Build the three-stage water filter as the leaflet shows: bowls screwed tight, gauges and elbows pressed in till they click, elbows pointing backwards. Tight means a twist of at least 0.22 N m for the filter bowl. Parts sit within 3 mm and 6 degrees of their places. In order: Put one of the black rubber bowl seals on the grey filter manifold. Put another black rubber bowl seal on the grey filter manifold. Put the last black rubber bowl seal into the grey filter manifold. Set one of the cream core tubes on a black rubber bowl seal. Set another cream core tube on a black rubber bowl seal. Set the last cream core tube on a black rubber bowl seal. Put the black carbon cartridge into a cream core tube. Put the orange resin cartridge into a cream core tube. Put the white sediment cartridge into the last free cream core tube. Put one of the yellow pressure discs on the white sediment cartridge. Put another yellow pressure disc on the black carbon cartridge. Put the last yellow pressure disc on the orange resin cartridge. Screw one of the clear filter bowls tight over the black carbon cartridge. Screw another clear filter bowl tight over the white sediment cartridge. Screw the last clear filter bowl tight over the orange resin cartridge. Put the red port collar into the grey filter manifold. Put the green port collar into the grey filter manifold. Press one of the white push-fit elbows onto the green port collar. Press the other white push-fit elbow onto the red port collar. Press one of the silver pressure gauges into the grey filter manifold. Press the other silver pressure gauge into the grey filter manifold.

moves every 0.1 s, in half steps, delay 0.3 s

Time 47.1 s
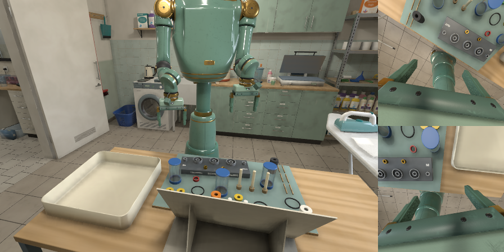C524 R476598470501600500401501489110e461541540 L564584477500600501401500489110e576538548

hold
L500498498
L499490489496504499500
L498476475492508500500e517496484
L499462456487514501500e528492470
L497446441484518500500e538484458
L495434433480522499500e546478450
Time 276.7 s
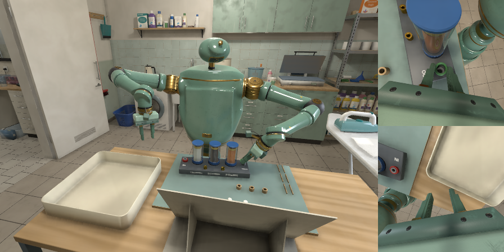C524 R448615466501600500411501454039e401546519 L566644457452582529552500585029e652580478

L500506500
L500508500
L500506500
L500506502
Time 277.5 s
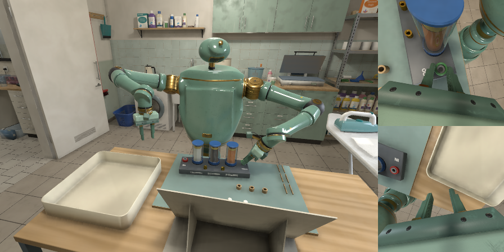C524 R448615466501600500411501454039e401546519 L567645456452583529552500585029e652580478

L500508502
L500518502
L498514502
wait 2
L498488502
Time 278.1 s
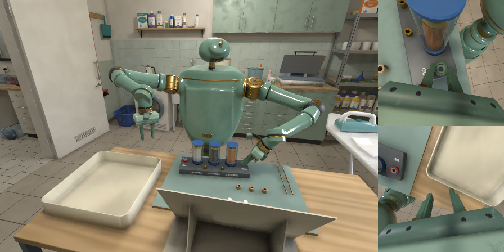C524 R448615466501600500411501454039e401546519 L567646456451582529552501586029e652580478

L500470502
L500456502
L502460502
L502478500
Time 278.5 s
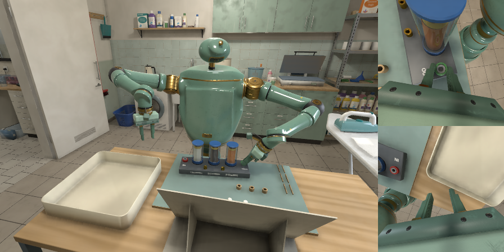C524 R448615466501600500411501454039e401546519 L567646456452583529552500585029e652580478

hold
hold
hold
L500494500504500509500
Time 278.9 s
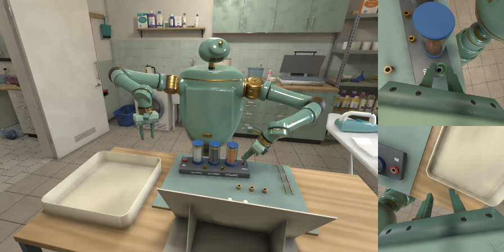C524 R448615466501600500411501454039e401546519 L567638456452583529552500585029e653578479

L500492500510500519500
L500504502517500526500e505504507
L500516502518500529500
L498512500510500519500
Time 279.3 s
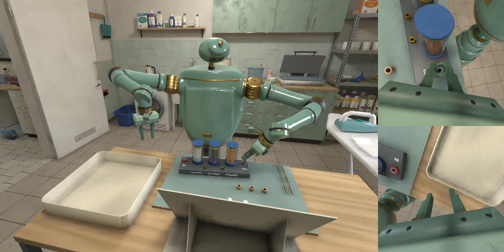C524 R448615466501600500411501454039e401546519 L567638456448580531552501585029e653578479

L500504500503500507500
hold
hold
L502510500
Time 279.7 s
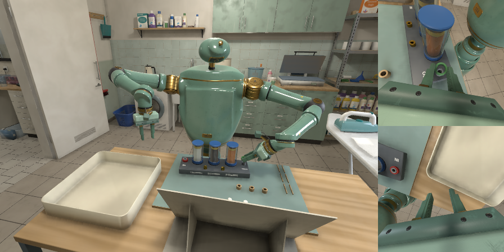C524 R448615466501600500411501454039e401546519 L567640456436567538552501585029e654580480

L502520500
L498518502
L495508503
hold
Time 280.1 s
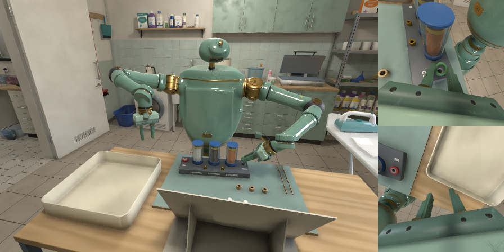C524 R448615466501600500411501454039e401546519 L567642456436567538552501585029e654580480

L497502503
L498506502
L498510502
hold
